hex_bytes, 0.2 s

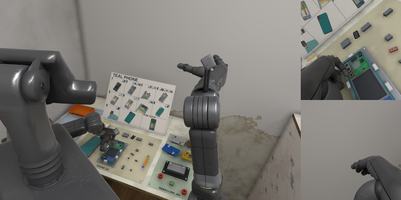R 157 223 566, -32 0 95, 94 -10 32, 96, tips 15 -12 123, 21 106 124, 4 106 125, -13 107 122, -28 104 102. L -180 777 745, -6 99 -16, -34 -17 -92, 38, tips 15 -10 114, 15 -83 115, 6 -43 74, -10 -40 66, -21 -39 60. Base. Camera 814, 3 54 84, 100 -5 0

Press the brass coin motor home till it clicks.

8008008008008008000008008008008008008008008008008008008008008008008008008008008008009B9800800800800800800800800800800800800800800800800800800
